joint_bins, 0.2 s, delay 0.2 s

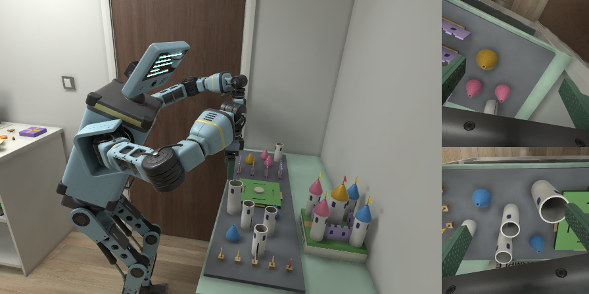R joints 126 53 -78 101 102 -109 52, 477 -290 1113, 0 1 -100, 1 100 1, 110. L joints 135 39 -96 75 -76 101 -144, 576 287 1116, 0 0 -100, 1 100 0, 110. Torso joints 427. Base. Camera 366 -1153 1570, 8 91 -40, 100 -7 5

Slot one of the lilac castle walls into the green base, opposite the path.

129 128 128 130 129 128 130 255 129 130 128 130 128 128 129 255 128 167 110 125
